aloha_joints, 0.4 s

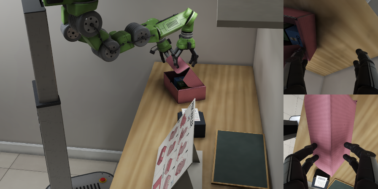R joints -16 31 55 14 49 -131 65, 607 -37 1048, -6 0 -100, 100 -2 -6, 70, tips 18 -43 146, 18 43 146, -18 43 146, -18 -43 147. L joints 3 -6 59 49 35 -95 -56, 626 194 958, 40 -10 -91, -10 98 -15, 126, tips 18 75 147, 18 -74 147, -18 -74 146, -18 74 147. Torso joints 812. Base. Camera -163 -1822 1931, 25 84 -48, 95 -30 -3
[0.046, -0.101, 1.027, 0.860, 0.616, -1.652, -0.983, 1.00, 0.018, 0.075, 0.147, 0.018, -0.074, 0.147, -0.018, -0.074, 0.146, -0.018, 0.074, 0.147, -0.287, 0.546, 0.965, 0.242, 0.849, -2.281, 1.143, 0.55, 0.018, -0.043, 0.146, 0.018, 0.043, 0.146, -0.018, 0.043, 0.146, -0.018, -0.043, 0.147, 0.812, 0.000, 0.000, 0.000]

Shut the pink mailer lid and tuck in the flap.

[0.039, -0.083, 0.978, 0.845, 0.591, -1.591, -1.011, 1.00, 0.018, 0.075, 0.147, 0.018, -0.074, 0.147, -0.018, -0.074, 0.146, -0.018, 0.074, 0.147, -0.286, 0.547, 0.959, 0.247, 0.845, -2.275, 1.137, 0.55, 0.018, -0.043, 0.146, 0.018, 0.043, 0.146, -0.018, 0.043, 0.146, -0.018, -0.039, 0.146, 0.812, 0.000, 0.000, 0.000]
